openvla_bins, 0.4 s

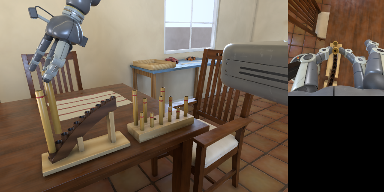R -286 -66 519, -40 92 -2, -59 -24 77, 14, tips 0 -22 175, 30 95 176, 0 16 178, -30 95 176. Camera 402, -3 -95 -32

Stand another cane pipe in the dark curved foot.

127 130 128 128 128 128 0 128 128 128 128 128 128 128 128 128 128 128 128
